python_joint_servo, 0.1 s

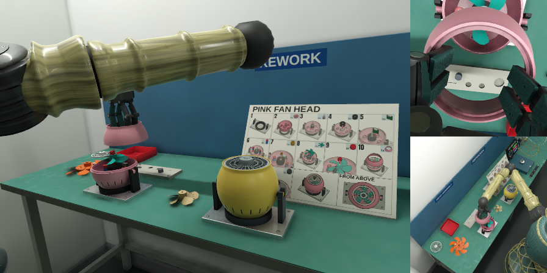R joints 117 75 70 129 99 91 -77, 547 -357 222, 1 0 -100, 77 64 1, 76. Torso joints 626. Base. Camera -431 -468 366, 96 -18 -21, -19 -98 -7
arm.servo_j([2.046, 1.311, 1.226, 2.249, 1.725, 1.581, -1.349])
arm.gripper.move(0.076)
torso.move(0.626)
base.move(0.000, 0.000, 0.000)

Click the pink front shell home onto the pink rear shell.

arm.servo_j([2.022, 1.309, 1.247, 2.338, 1.731, 1.569, -1.258])
arm.gripper.move(0.077)
